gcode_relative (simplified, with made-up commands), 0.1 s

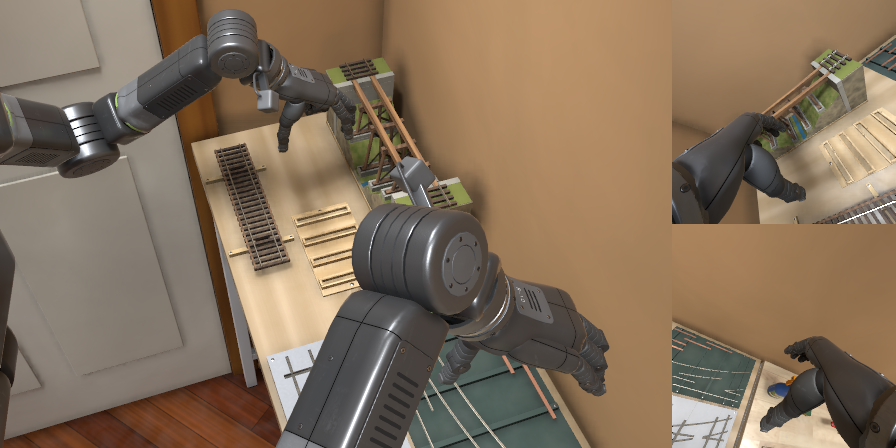R 571 -157 360, 0 0 -100, 100 0 0, 96, tips 15 -12 123, 21 106 124, 4 106 125, -13 107 122, -28 104 102. L 462 402 140, 1 1 -100, -98 -18 -2, 89, tips 15 5 124, 24 -99 126, 7 -99 125, -10 -40 66, -22 -39 59. Base. Camera 365 -481 964, 9 64 -76, 99 -15 -1

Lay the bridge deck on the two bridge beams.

T2 G91 G1 X-17.0 Y-2.1 Z-3.4 A-0.2 B0.1 C-0.2 S89.6
